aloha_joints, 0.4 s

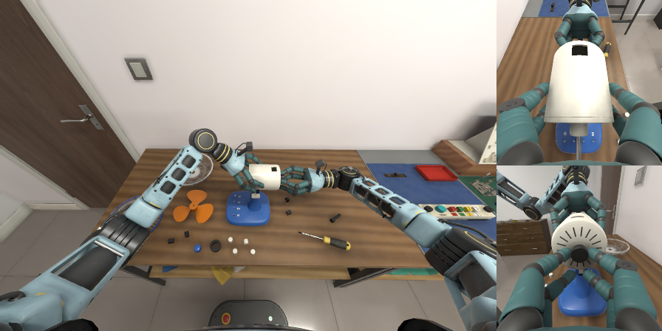R joints 41 48 -58 73 -27 68 167, 497 -127 209, 2 100 -9, 100 -2 -4, 20, tips 19 -17 132, 19 19 133, -19 13 131, -19 -13 131. L joints 42 15 -36 90 72 -84 43, 500 -30 233, -1 -71 -71, -100 2 -1, 77, tips 19 46 130, 19 -47 131, -19 -48 131, -19 48 131. Torso joints 782. Base. Head 0 47. Camera 133 -1 682, 68 0 -73, 0 -100 0
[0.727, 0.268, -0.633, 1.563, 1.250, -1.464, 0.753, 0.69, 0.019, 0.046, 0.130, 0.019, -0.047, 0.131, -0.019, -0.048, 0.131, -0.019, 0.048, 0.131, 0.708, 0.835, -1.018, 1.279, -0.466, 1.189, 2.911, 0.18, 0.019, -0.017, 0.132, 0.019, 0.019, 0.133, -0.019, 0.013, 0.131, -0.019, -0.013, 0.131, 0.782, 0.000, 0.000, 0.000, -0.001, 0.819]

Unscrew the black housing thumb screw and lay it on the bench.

[0.731, 0.266, -0.638, 1.553, 1.249, -1.469, 0.746, 0.56, 0.018, 0.012, 0.125, 0.023, 0.001, 0.119, -0.015, 0.000, 0.120, -0.015, 0.001, 0.121, 0.685, 0.821, -0.973, 1.276, -0.494, 1.181, 2.711, 0.01, 0.018, 0.016, 0.109, 0.019, -0.031, 0.091, -0.019, -0.027, 0.097, -0.019, 0.028, 0.096, 0.781, 0.000, 0.000, 0.000, -0.002, 0.819]
